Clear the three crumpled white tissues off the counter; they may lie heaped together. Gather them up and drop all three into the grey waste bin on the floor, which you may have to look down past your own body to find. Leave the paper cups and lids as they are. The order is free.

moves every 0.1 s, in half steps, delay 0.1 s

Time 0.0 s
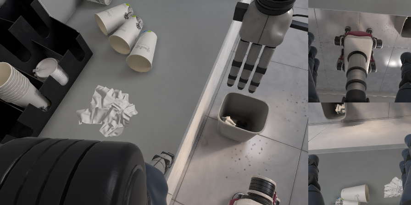C563 R541609326500600500457500410126t500425645i523574647m500574647r477574647e549496268 L485589250500600500543500590126t500576645i523426647m500426647r477426647e484512172

hold
R491500499500504500500
R476502497500512500500e491508495
R458504496500520500500e491508499
R445506495500526500500e492506502
R434506494500532500500e490510506
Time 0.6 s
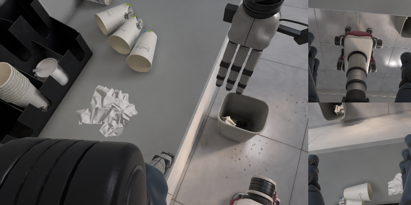C563 R533609325500600500445500416126t500425645i523574647m500574647r477574647e547498267 L485589250500600500543500590126t500576645i523426647m500426647r477426647e484512172

R426508491500534500500e485514505
R421508493499536502500e483518506
R421506493499538502500e482518508
R422508494500540500500e481520509
R421508493502538501500e481520512
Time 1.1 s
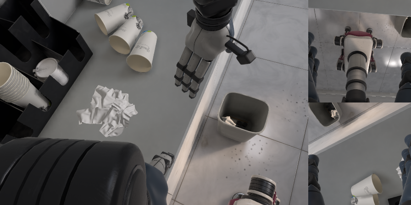C563 R512611323501600500420501440126t500425645i523574647m500574647r477574647e541503269 L485589250500600500543500590126t500576645i523426647m500426647r477426647e484512172

R421508493501538503500e480522514
R421506493501538503500e480524514
R421508493499538502500e478528517
R421508493499538502500e476534516
R421508493499540502500e474538513
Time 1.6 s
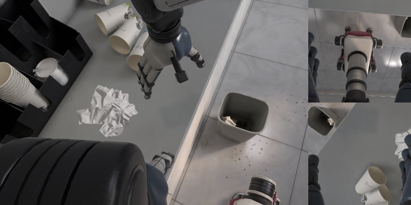C563 R491613320501600500404500471126t500425645i523574647m500574647r477574647e535511272 L485589250500600500543500590126t500576645i523426647m500426647r477426647e484512172

R421508493502540501500e472542509
R420506494502538501500e473544514
R420508494501538503500e473550514
R420508494499538502500e474556517
R421508493499538502500e472562516
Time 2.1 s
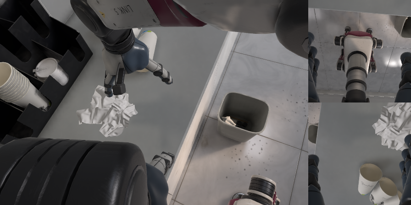C563 R469615319501600500400501506126t500425645i523574647m500574647r477574647e527524276 L485589250500600500543500590126t500576645i523426647m500426647r477426647e484512172

R425508493501536503500e473566514
R434508494501532503500e475570511
R446506493499526502500e481566512
R458504496499520502500e486556515
R475502499502512501500
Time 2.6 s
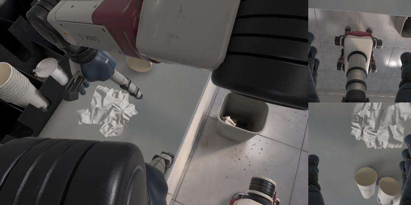C563 R453617317500600499406501533126t500425645i523574647m500574647r477574647e521542280 L485589250500600500543500590126t500576645i523426647m500426647r477426647e484512172

hold
R497500501
hold
R500500500
R500506500 L500506500
R498520499e497514498 L500518500e488528500
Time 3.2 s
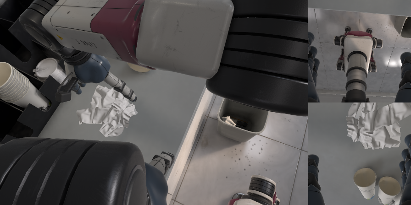C563 R452617317500600500406500535126t500425645i523574647m500574647r477574647e521544280 L485589250500600500543500590126t500576645i523426647m500426647r477426647e484512172

R500538500498500499500e494526499 L497536501e479550499
R499554502e491532499 L496552500499500497500e475562499
R497560501e491528504 L496558502e476562502
R500558500e491526504 L500556500e475560504
R500542500e492516502 L500540500e480544502
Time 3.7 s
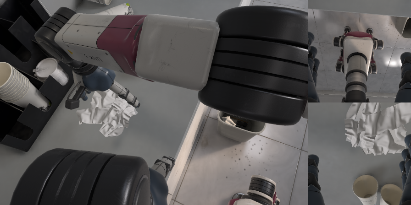C563 R452630317501600499406501535126t500425645i523574647m500574647r477574647e519552281 L485602250501600500543500590126t500576645i523426647m500426647r477426647e478527173

R500532500e492512502 L500530500e487536502
R501536498e489512503 L500536500e485540502
R500542500499500497500e489514503 L500542500498500499500e477546503
R497542501e488512505 L497542501e475548504
R500532500500500500500e490504501 L500536500500500500500e474546501
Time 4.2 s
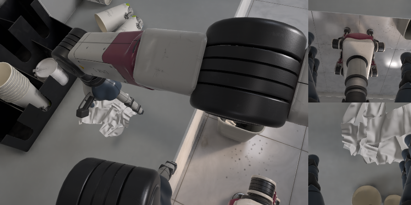C563 R452641317501600499406502535126t500425645i523574647m500574647r477574647e516555281 L485612250501600499543500590126t500576645i523426647m500426647r477426647e472538173

R503516499501500503500e494494494 L503522499502500501500e478536498
R501498498 L505504499501500503500e488520500
R500492500502500501500 Le498502499
hold
hold
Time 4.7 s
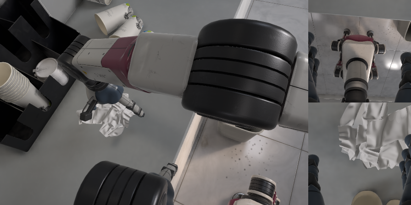C563 R452643317500600500406499535126t500425645i523574647m500574647r477574647e516553280 L485615250499600500543500590126t500576645i523426647m500426647r477426647e470542173

R500506500
R497504501
R481504500
R461512503500498500500
R449530504498496499500
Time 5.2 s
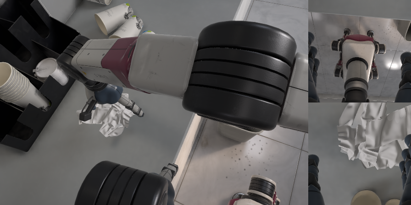C563 R449643317500600500406500535126t500425645i523574647m500574647r477574647e514558282 L486615250500600500543500590126t500576645i523426647m500426647r477426647e470543173

R449542504e474590520
R468544502e480574507
R487540499
R496522500 L501498498
hold
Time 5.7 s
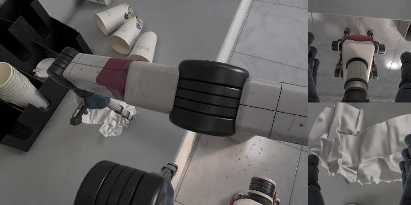C563 R441653317501600500406501533126t500425645i523574647m500574647r477574647e510574285 L485615250500600500543500590126t500576645i523426647m500426647r477426647e470543173

hold
hold
hold
hold
R500502500
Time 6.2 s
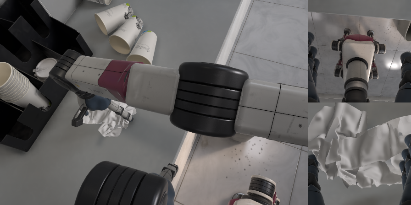C563 R441654317500600500406500533126t500425645i523574647m500574647r477574647e510574285 L485616250500600500543500590126t500576645i523426647m500426647r477426647e470543173

R500506500
R503510499
R503512499
R500510500
R500510500
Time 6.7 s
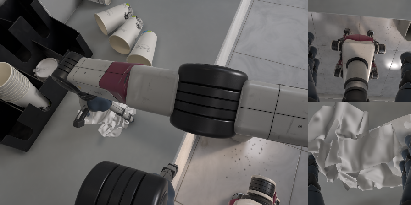C563 R441656317500600500406500533126t500425645i523574647m500574647r477574647e510575285 L485616250500600500543500590126t500576645i523426647m500426647r477426647e470543173

R500512500
R500500500
hold
hold
hold
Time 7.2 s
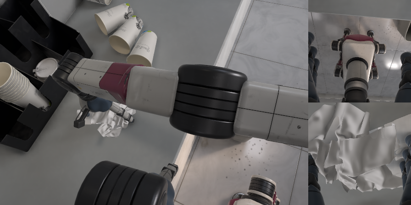C563 R441656317500600500406500533126t500424645i523574646m500574646r477574647e510575284 L485616250500600500543500590126t500576645i523426647m500426647r477426647e470543173

hold
hold
Rt500503500i500496500m500496500r500497500
Rt500505500i500495500m500495500r500495500
R500500500i500495500m500495500r500495500
Rt500504500i500495500m500495500r500495500
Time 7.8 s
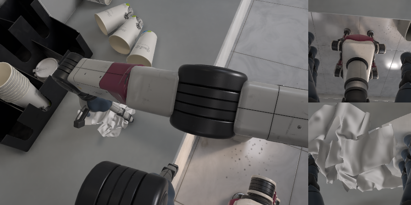C563 R441656317500600500406500533125t500428645i523570647m500570647r477570647e510575284 L485616250500600500543500590126t500576645i523426647m500426647r477426647e470543173

Rt500503500i500495500m500495500r500495500
Rt500503500i500495500m500495500r500495500
Rt500503500i500495500m500495500r500496500
Rt500503500i500495500m500495500r500496500
Rt500503500i500495500m500495500r500496500
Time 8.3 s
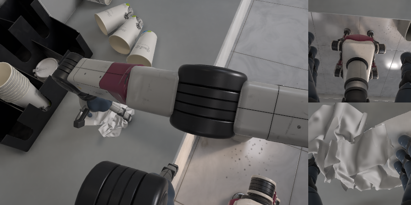C563 R441656317500600500406500533113t500433645i523563647m500563647r477563647e510575285 L485616250500600500543500590126t500576645i523426647m500426647r477426647e470543173

Rt500503500i500495500m500495500r500496500
Rt500503500i500495500m500495500r500496500
R500500500500498500500t500504499i500495500m500495500r500495500
Rt500504499i500495500m500495500
Rt500504499i500495500m500495500r500495500
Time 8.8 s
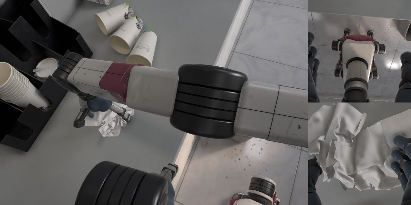C563 R441656317500600500405500533101t500437645i523556646m500556647r477558647e510575284 L485616250500600500543500590126t500576645i523426647m500426647r477426647e470543173

Rt500504500i500495500m500495500r500495500
Rt500504500i500495500m500495500r500495500
Rt500505500i500494500m500495500r500495500
Rt500505500i500494500m500495500r500495500
Rt500505500i500494500m500495500r500495500
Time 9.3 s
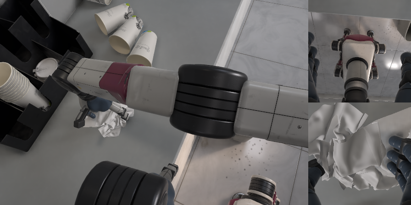C563 R441656317500600500405500533089t500443645i523549646m500549646r477551647e510575284 L485616250500600500543500590126t500576645i523426647m500426647r477426647e470543173

Rt500505500i500495500m500495500r500495500
Rt500505500i500494500m500495500r500495500
Rt500505500i500495500m500495500r500495500
R500502500500498500500t500505500i500495500m500495500r500495500
Rt500505500i500495500m500495500r500495500
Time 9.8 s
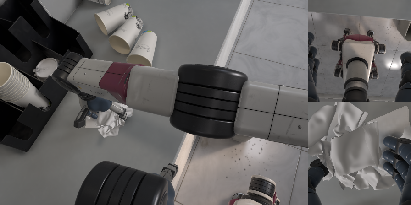C563 R441656317500600500405500532076t500449645i523542646m500542646r477545646e510575284 L485616250500600500543500590126t500576645i523426647m500426647r477426647e470543173

Rt500505500i500495500m500495500r500495500
Rt500505500i500495500m500495500r500495500
Rt500505500i500495500m500495500r500495500
Rt500505500i500495500m500495500r500495500
Rt500505500i500495500m500495500r500495500
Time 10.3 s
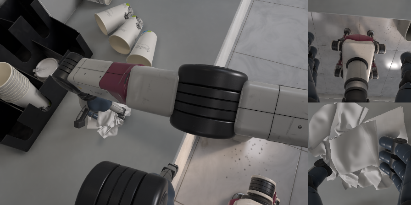C563 R441656317500600500405500532063t500455645i523536646m500536646r477539646e510575284 L485616250500600500543500590126t500576645i523426647m500426647r477426647e470543173

Rt500505500i500495500m500495500r500495500
Rt500505500i500495500m500495500r500495500
Rt500505500i500496500m500495500r500495500
R502502501500498500500t500505500i500496500m500495500r500495500
Rt500505500i500496500m500495500r500495500
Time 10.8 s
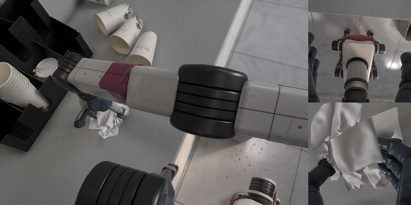C563 R441656317500600500405500532050t500462645i523530646m500529646r477532646e510575284 L485616250500600500543500590126t500576645i523426647m500426647r477426647e470543173

Rt500505500i500496500m500495500r500495500
Rt500505500i500496500m500496500r500496500
Rt500505500i500496500m500496500r500496500
Rt500505500i500496500m500496500r500496500
Rt500505500i500496500m500496500r500496500
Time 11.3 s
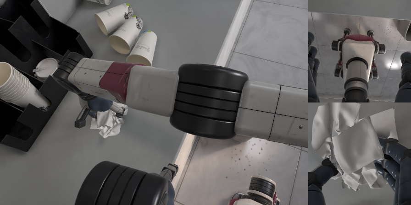C563 R441656317499600500405499531038t500468645i523524646m500523646r477527646e510574284 L485616250500600500543500590126t500576645i523426647m500426647r477426647e470543173

Rt500505500i500496500m500496500r500496500
Rt500505500i500496500m500496500r500496500
Rt500505500i500496500m500496500r500496500
R500502500500498500500t500505500i500496501m500496501r500496501
Rt500505500i500496501m500496501r500496501
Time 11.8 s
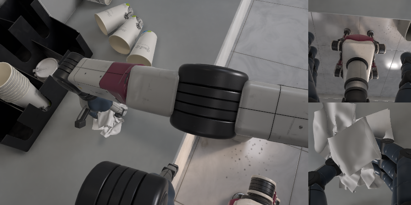C563 R441656317500600500405500531027t500473645i523519646m500518646r477521646e510574284 L486616250500600500543500590126t500576645i523426647m500426647r477426647e470543173

Rt500505500i500496500m500495500r500496500
Rt500505500i500495500m500494500r500495500
R500502500t500505500i500495500m500494500r500494500
Rt500505500i500495500m500495500
Rt500505500i500495500m500494500r500495500
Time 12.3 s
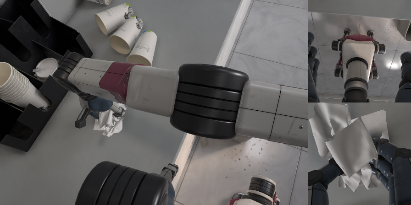C563 R441656317499600500405500530014t500479645i523513647m500511647r477515647e510574284 L485616250500600500543500590126t500576645i523426647m500426647r477426647e470543173

Rt500505500i500495500m500494500r500495500
Rt500505500i500495500m500494500r500495500
Rt500506500i500495500m500494500r500495500
R500502500500498500500t500506500i500495500m500495500r500494500
Rt500506500i500495500r500494500
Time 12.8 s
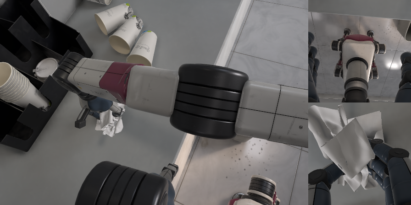C563 R441656317500600500405500530001t500485645i523506647m500503647r477508647e510574284 L485616250500600500543500590126t500576645i523426647m500426647r477426647e470543173

R500496500t500507499i500495500r500494500
R500486500t500505498i500498499m500496498r500498499
R497464501t500518492i500492496m500489495r500492496
R500444500t500528484i500487493m500482491r500487493
R506426501t500533479i500485492m500478489r500485492e511452502
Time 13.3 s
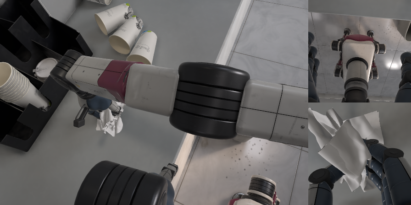C563 R441650317499600500404499529000t500488646i523499645m500505648r477500645e510570283 L485616250500600500543500590126t500576645i523426647m500426647r477426647e470543173

R512416503
R526412506t500525483m500474487
R544420505t500521486i500498499m500472486r500498499e528418484
R562430509t500518488e536410482
R573444513e543412486 Le502502501
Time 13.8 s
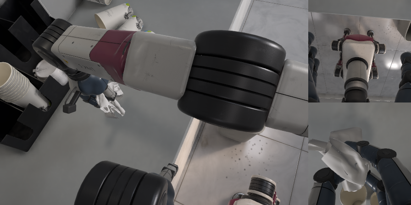C563 R448629319499600500404499529000t500501639i523486638m500512651r477487638e517550280 L485616250500600500543500590126t500576645i523426647m500426647r477426647e470543173

R572460512e541428485
R562472509i500499500e533446492
R541486506t500519488r500498500
hold
Ri500499500r500498500
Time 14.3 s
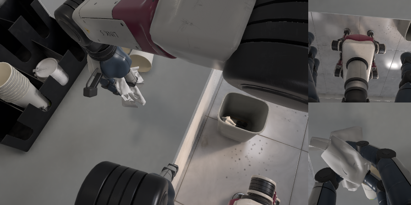C563 R463621321499600500404499529000t500502640i523486639m500513651r477487639e525537277 L486616250500600500543500590126t500576645i523426647m500426647r477426647e470543173

Rt500519487
hold
hold
Rt500519487
hold
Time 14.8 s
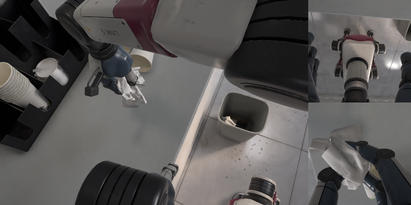C563 R463621321500600500404500529000t500503641i523485639m500515652r477486639e525537278 L485616250500600500543500590126t500576645i523426647m500426647r477426647e470543173

Rm500467484
hold
hold
hold
hold
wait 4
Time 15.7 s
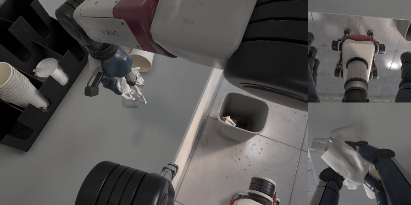C563 R463621321500600500404500529000t500504641i523485639m500516652r477486639e525537278 L485616250500600500543500590126t500576645i523426647m500426647r477426647e470543173

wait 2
R525500505e505490491
R553502513
R577502515500502500500
R591502519
R603502522
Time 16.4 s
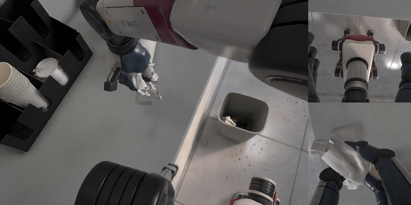C563 R478621324499600500405499530000t500505641i523485639m500516652r477486639e531530275 L485616250500600500543500590126t500576645i523426647m500426647r477426647e470543173

R607502524499502497500
R610502523
R610504523501502498500e533472492
R610502523501502498500e532474493
R609502525e527480497
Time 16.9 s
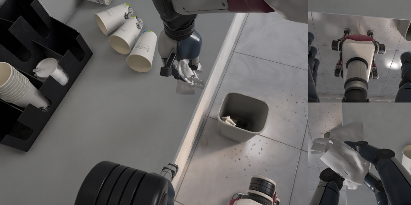C563 R507622331499600500405499531000t500504641i523485639m500516652r477485639e541520274 L485616250500600500543500590126t500576645i523426647m500426647r477426647e470543173

R610506526499502497500e521486501
R609514525e511492504
R605520527e505498512
R602530528501502498500e491508520
R597544529e485516537
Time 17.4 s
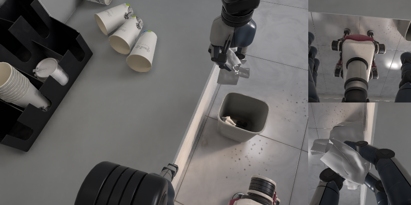C563 R536627338500600500405500533000t500505641i523485639m500517652r477485639e545518277 L486616250500600500543500590126t500576645i523426647m500426647r477426647e469543173

R590556532501502498500e482522554
R581568532e478532568
R572578531
R559588530
R550596530
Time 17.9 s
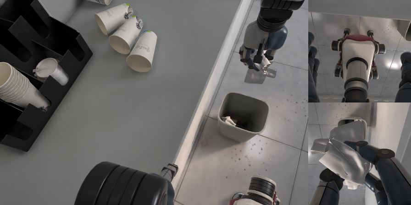C563 R556646346500600499406500533000t500504641i523485639m500516652r477485639e544525298 L485616250500600500543500590126t500576645i523426647m500426647r477426647e470543173

R539602528e532546614
R529604526e541552612
R522606525e547562609
R520606526e551568602
R520606526e555576595
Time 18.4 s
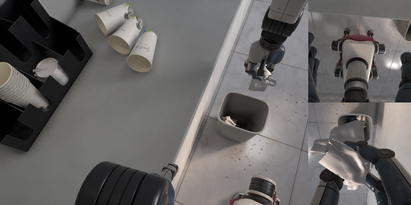C563 R565673353501600499406501533000t500505641i523485639m500517652r477485639e554541328 L485616250500600500543500590126t500576645i523426647m500426647r477426647e469543173

R520606526e555586588
R520606526e555592576
R520606526e552596566
R520608526e551600556
R520606526e544602544
